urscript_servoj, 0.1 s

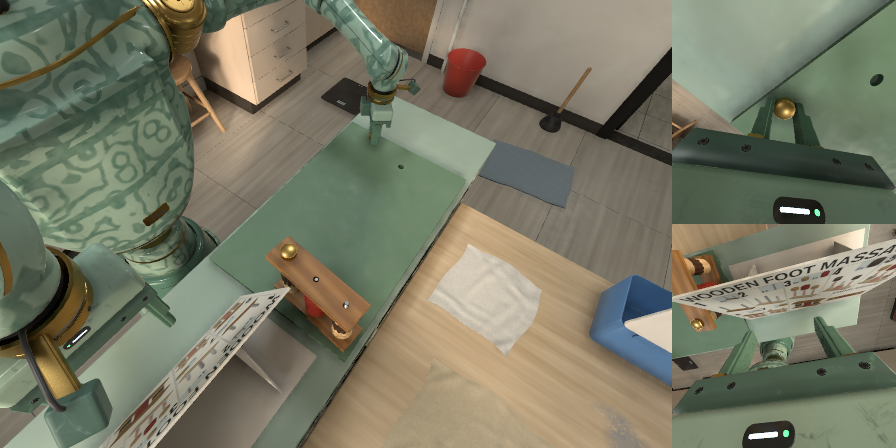R joints 134 35 -109 93 -97 113 -163, 476 -181 1191, 0 0 -100, 0 -100 0, 80. L joints 60 88 -72 100 111 -86 -103, 374 516 906, 0 -1 -100, 63 -78 1, 27. Torso joints 339. Base. Camera 678 -137 1552, -29 47 -84, 82 58 4
servoj([2.3343, 0.6113, -1.9011, 1.6277, -1.6966, 1.9686, -2.8487]) # right
rq_move(70) # right
servoj([1.0555, 1.5315, -1.2487, 1.7528, 1.9379, -1.5038, -1.7940]) # left
rq_move(193) # left
set_torso([0.339])
set_base([0.000, 0.000, 0.0000])

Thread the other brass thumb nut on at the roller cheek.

servoj([1.0806, 1.5392, -1.2221, 1.7780, 1.9723, -1.5692, -1.7179]) # left
rq_move(254) # left
set_base([0.000, 0.000, 0.0001])
